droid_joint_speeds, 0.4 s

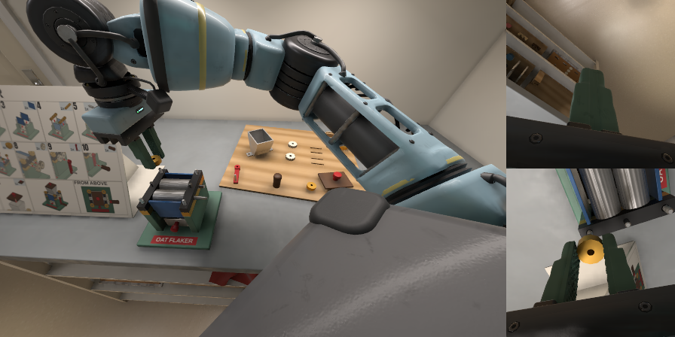R joints 135 20 -85 84 -77 101 -153, 533 -79 155, 0 0 -100, -63 78 0, 24. L joints 166 69 -98 113 120 -115 34, 375 362 247, 0 0 -100, 26 97 0, 0. Torso joints 360. Base. Head -42 44. Camera 192 -55 385, 54 -48 -69, -67 -75 0

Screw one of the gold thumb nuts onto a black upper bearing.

[-0.02, 0.00, 0.00, 0.00, -0.01, -0.01, 0.01, 1.00, 0.00, 0.00, 0.00, 0.00, 0.00, 0.00, 0.00, 1.00, 0.000, 0.000, 0.000, 0.000, 0.00, 0.00]
